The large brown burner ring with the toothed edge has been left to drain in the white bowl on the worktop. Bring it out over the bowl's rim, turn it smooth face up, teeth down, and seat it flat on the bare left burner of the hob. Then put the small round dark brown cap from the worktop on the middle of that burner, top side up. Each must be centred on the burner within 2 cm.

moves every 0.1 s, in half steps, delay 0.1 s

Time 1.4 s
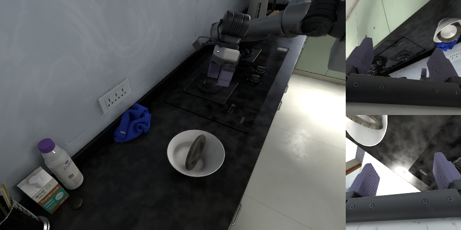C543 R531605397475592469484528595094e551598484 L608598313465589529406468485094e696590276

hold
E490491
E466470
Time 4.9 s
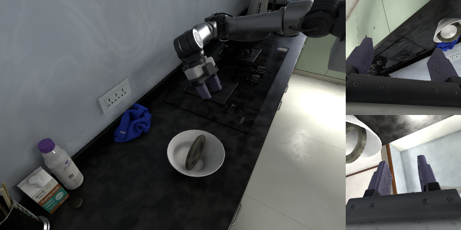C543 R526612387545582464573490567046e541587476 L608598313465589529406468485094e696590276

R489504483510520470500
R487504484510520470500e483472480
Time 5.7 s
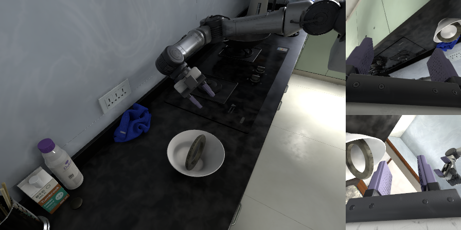C543 R521614379567562459574446540046e536588466 L608598313465589529406468485094e696590276

R482510478514516470500
R481512476514516470500
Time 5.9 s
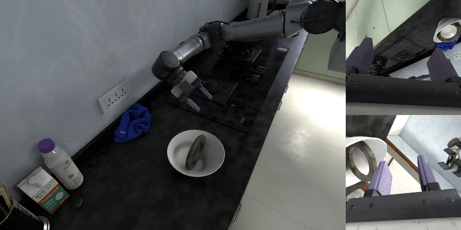C543 R519615377571556458570436532046e535593462 L608598313465589529406468485094e696590276

R481514476516516469500
R480514474515516468500
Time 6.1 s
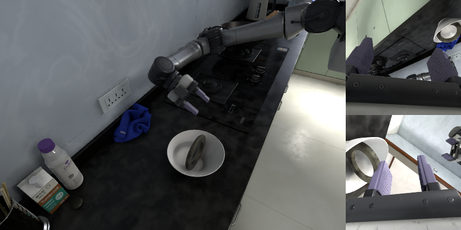C543 R517616374575550457563427525046e535596457 L608598313465589529406468485094e696590276

R479514472516514469500
R479518472516514469500
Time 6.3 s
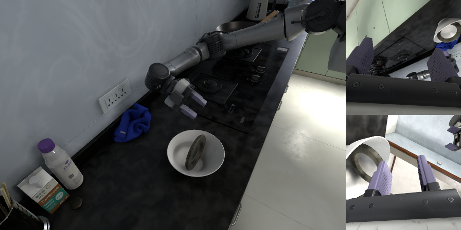C543 R515618372578543455555418517046e535600452 L608598313465589529406468485094e696590276

R478520471516514469500
R476522470516514469500
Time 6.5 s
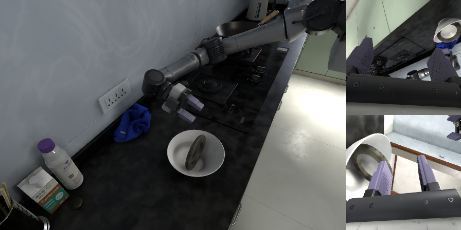C543 R512619369580537453546412509046e534603447 L608598313465589529406468485094e696590276

R474522471516512469500
R476522472515512472500
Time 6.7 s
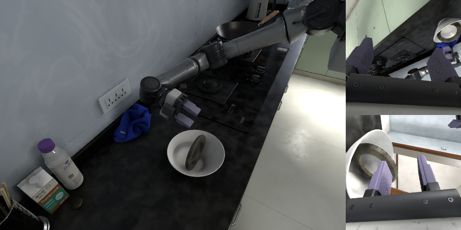C543 R510622365582530451535406501046e534605441 L608598313465589529406468485094e696590276

R481518476513510478500
R486514482509508482500
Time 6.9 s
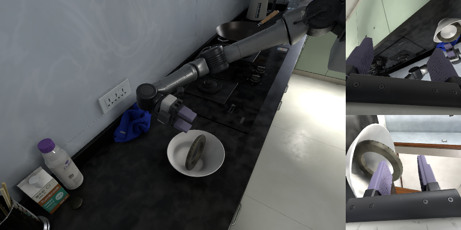C543 R507624362583524449525403495046e534606435 L608598313465589529406468485094e696590276

R492508488504504491500
hold
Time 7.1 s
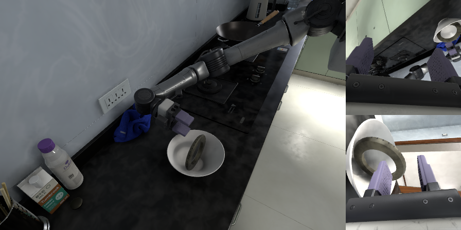C543 R505626360583520447517402491046e534607430 L608598313465589529406468485094e696590276

R500500500502500499500
hold
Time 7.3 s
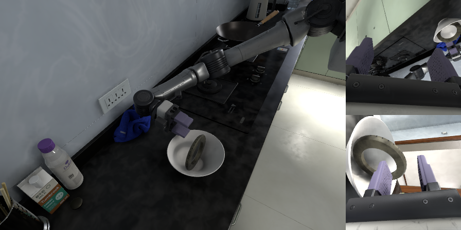C543 R505626360583519447516402490046e534607429 L608598313465589529406468485094e696590276

R500500500500500500500
R501502497
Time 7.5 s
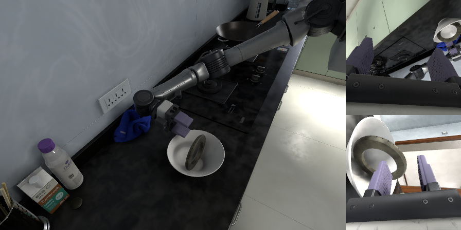C543 R505626360583519447516402489046e534607429 L608598313465589529406468485094e696590276

R503506487
R508512476
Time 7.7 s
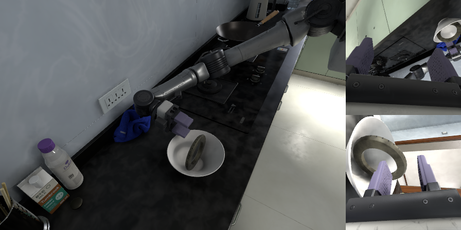C543 R505626359583519447516402490046e534607429 L608598313465589529406468485094e696590276

R516516465
R519516459
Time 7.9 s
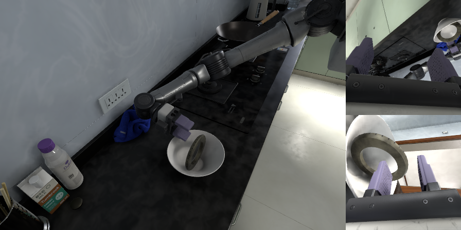C543 R506628356583519447516402489046e535608427 L608598313465589529406468485094e696590276

R518514466
R516510474
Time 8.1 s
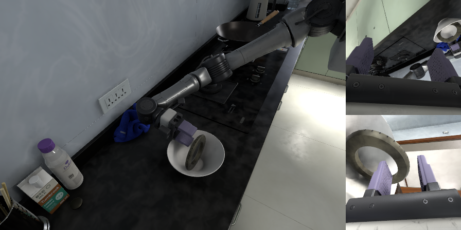C543 R508629352583519447516402490046e536609424 L608598313465589529406468485094e696590276

R514508484
R511504490
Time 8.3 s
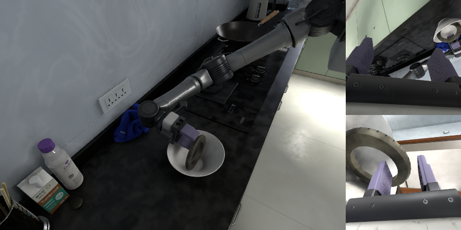C543 R510630349583519447516402490046e536610423 L608598313465589529406468485094e696590276

hold
R502500499
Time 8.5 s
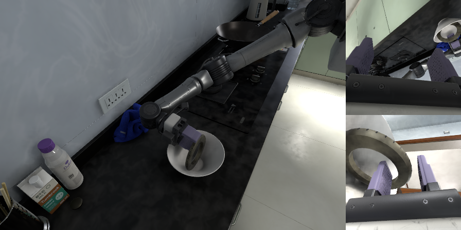C543 R511631348583519447516402489046e537611423 L608598313465589529406468485094e696590276

hold
hold
R500498500500502500460
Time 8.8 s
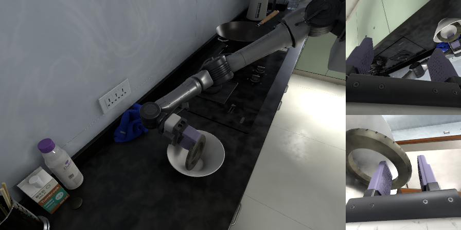C543 R511631348583519447516402490046e537611423 L608598313465589529406468485094e696590276

R500498500500500500460
R500500500500500500460
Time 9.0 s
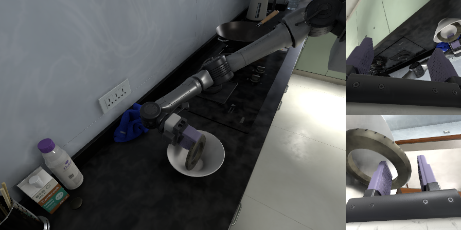C543 R511631348582519447516402489046e537611424 L608598313465589529406468485094e696590276

hold
hold
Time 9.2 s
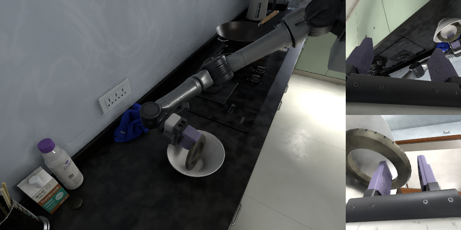C543 R511631348582519447516402489046e537611423 L608598313465589529406468485094e696590276

hold
R498500501500500500460
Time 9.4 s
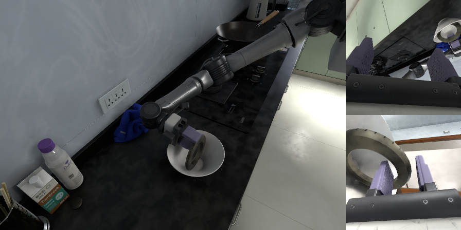C543 R511631348582519447516402489036e537611423 L608598313465589529406468485094e696590276

hold
hold
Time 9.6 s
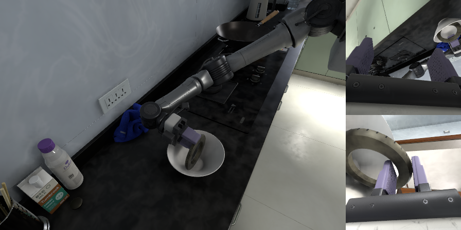C543 R511631348582519447516402489029e537611423 L608598313465589529406468485094e696590276

hold
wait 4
R500488500
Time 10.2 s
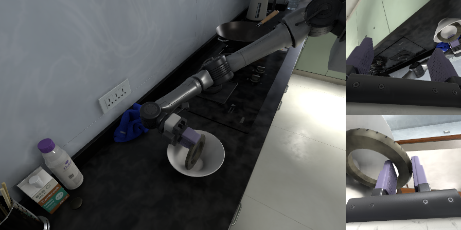C543 R511631348582519447516402489029e537611423 L608598313465589529406468485094e696590276

R501474502501500502500
R502462504504498507500e489480522
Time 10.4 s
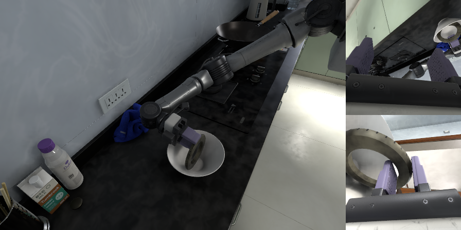C543 R511630348582519447516402489029e537611424 L608598313465589529406468485094e696590276

R503456505506496512500e485472523
R503454510508494520500
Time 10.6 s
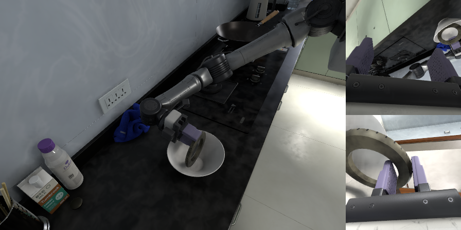C543 R512626349582522447518402488029e536609426 L608598313465589529406468485094e696590276

R506458512511492526500
R509462518515492528500
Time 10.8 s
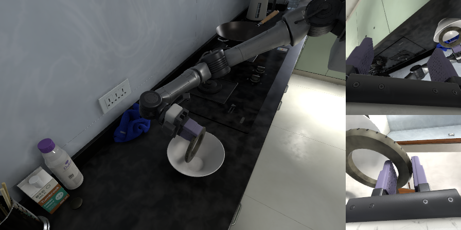C543 R512621350581529450526404486029e534606429 L608598313465589529406468485094e696590276

R511466526515492530500
R512472532515492533500
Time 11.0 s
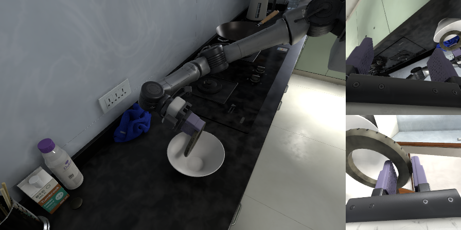C543 R513617351579541454536409481029e532602432 L608598313465589529406468485094e696590277

R515478537516492532500
R517486543516494532500
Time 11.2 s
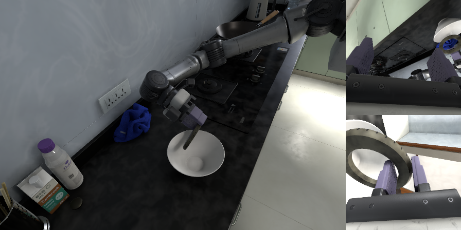C543 R514614355575553459548415478029e531599437 L608598313465589529406468485094e696590276

R518492549516494532500
R520498557516496532500
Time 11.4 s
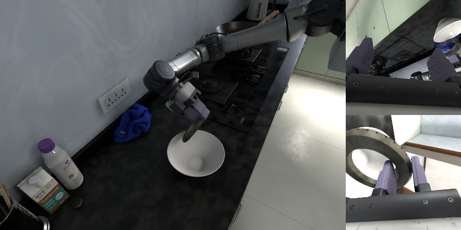C543 R516613359568564465558423474029e531595442 L608598313465589529406468485094e696590277

R522504565515496530500
R524512573518496531500
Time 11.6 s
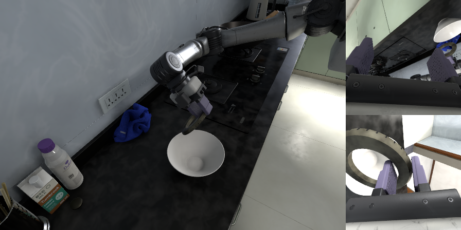C543 R519613365560574470568433470029e531590449 L608598313465589529406468485094e696590277

R525518579518498531500
R528524585517500529500
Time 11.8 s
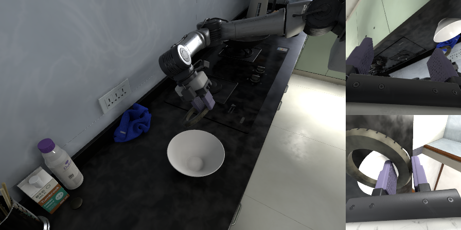C543 R521614373551582476575443467029e532584458 L608598313465589529406468485094e696590276

R531528592517500529500
R530532595517500529500
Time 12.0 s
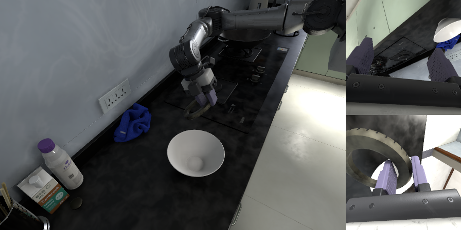C543 R525617382542589481581454464029e534575467 L608598313465589529406468485094e696590276

R529534595516502528500e537376551
R530536595515504524500
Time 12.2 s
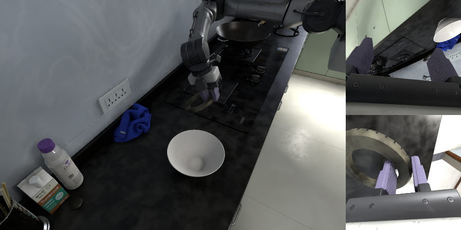C543 R528620392531594487586466461029e537560474 L608598313465589529406468485094e696590277

R530538595512506523500
R529540595514506522500
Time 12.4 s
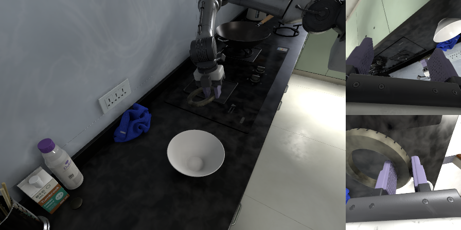C543 R531624402522597492588476458029e542548479 L608598313465589529406468485094e696589277

R527538596513508520500
R526538595512508519500
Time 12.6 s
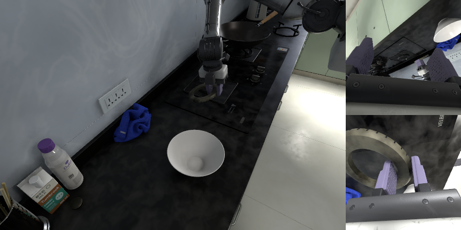C543 R535629413514599496588486455029e546539481 L608598313465589529406468485094e696590277

R528536594510508520500
R527536596510510520500
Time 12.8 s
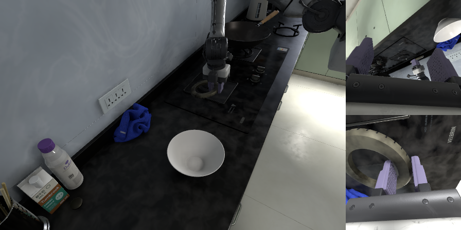C543 R538633423507600500588494452029e549532482 L608598313465589529406468485094e696590277

R525534597509512518500
R524532595508514516500
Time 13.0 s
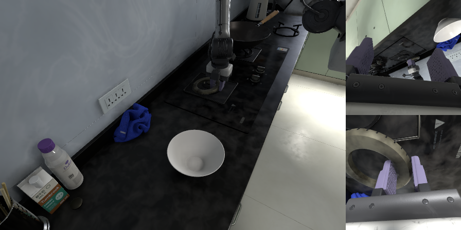C543 R541638433500600503586502449029e552528482 L608598313465589529406468485094e696590276

R522528592508514516500
R519522576506512512500
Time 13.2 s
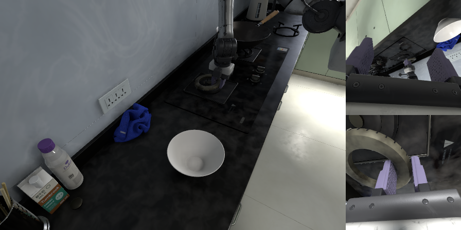C543 R544641444494600506583508445029e554526483 L608598313465589529406468485094e696590277

R513514556505508509500
R505506531505504506500
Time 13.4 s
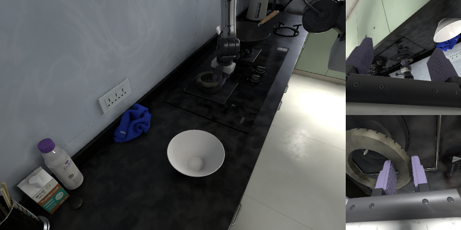C543 R546644452490599508580513441029e556526486 L608598313465589529406468485094e696590276

hold
hold
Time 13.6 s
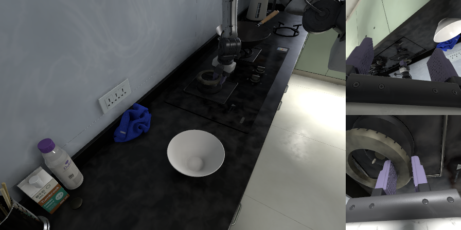C543 R547645456488599510578516440029e557526487 L608598313465589529406468485094e696590277

R500498500500500500500
hold
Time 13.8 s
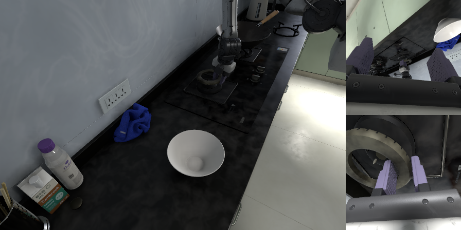C543 R547645456487599511578517440029e557526487 L608598313465589529406468485094e696590276

hold
R501514502500500500500
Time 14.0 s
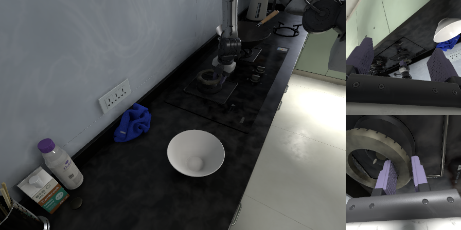C543 R547645456488599511578516440029e558526487 L608598313465589529406468485094e696590276

R502528504
R502534504497500499500
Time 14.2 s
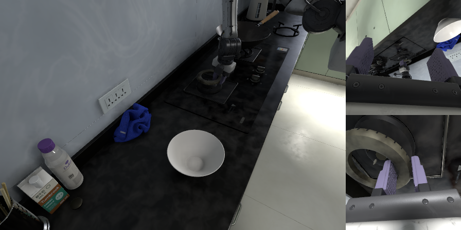C543 R547646456488599510578516440029e557527487 L608598313465589529406468485094e696589277

R504534503
R501528502
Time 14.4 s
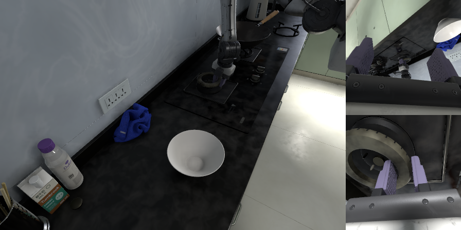C543 R547650457488599509578515440029e555530488 L608598313465589529406468485094e696590277

R500518500
R500510500
